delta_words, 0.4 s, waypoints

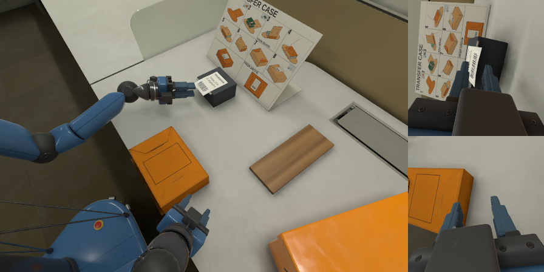R -40 559 135, 21 74 64, 78 26 -56, 49. L -67 583 573, 96 20 21, -18 98 -11, 25. Base. Camera 1416, -3 85 53, 100 3 0

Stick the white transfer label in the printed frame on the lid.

R away 1 tipaway 0 L right 20 down 5 away 13 tipaway 0 close 9 B500500500
